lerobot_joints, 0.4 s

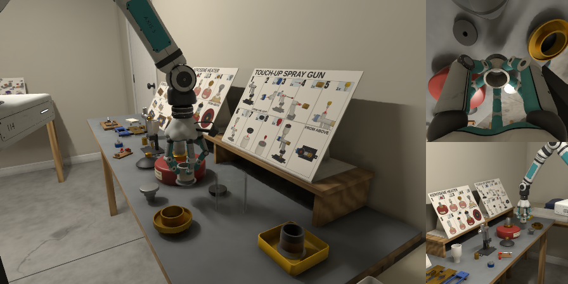R joints -7 35 114 0 30 -167, 533 56 109, 0 0 -100, -99 10 0, 43, tips 0 -29 146, 27 -8 146, 17 23 146, -18 25 147, -29 -10 146. Torso joints 778. Camera 454 -646 402, 22 93 -30, 97 -23 -1
{"j1.pos": -6.7, "j2.pos": 35.4, "j3.pos": 114.3, "j4.pos": -0.1, "j5.pos": 30.1, "j6.pos": -167.5, "grip.pos": 27, "thumb_x.pos": 0.0, "thumb_y.pos": -29.4, "thumb_z.pos": 146.0, "index_x.pos": 27.1, "index_y.pos": -8.0, "index_z.pos": 146.3, "middle_x.pos": 16.7, "middle_y.pos": 23.2, "middle_z.pos": 146.1, "ring_x.pos": -17.7, "ring_y.pos": 24.7, "ring_z.pos": 146.5, "little_x.pos": -28.5, "little_y.pos": -9.5, "little_z.pos": 146.3, "t1.pos": 778.5}

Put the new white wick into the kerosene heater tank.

{"j1.pos": -14.1, "j2.pos": 28.7, "j3.pos": 112.5, "j4.pos": 0.3, "j5.pos": 38.8, "j6.pos": -167.4, "grip.pos": 18, "thumb_x.pos": 0.0, "thumb_y.pos": -18.1, "thumb_z.pos": 140.9, "index_x.pos": 9.1, "index_y.pos": -4.0, "index_z.pos": 138.3, "middle_x.pos": 6.1, "middle_y.pos": 8.8, "middle_z.pos": 138.4, "ring_x.pos": -6.2, "ring_y.pos": 7.4, "ring_z.pos": 137.9, "little_x.pos": -10.5, "little_y.pos": -2.5, "little_z.pos": 138.1, "t1.pos": 778.5}
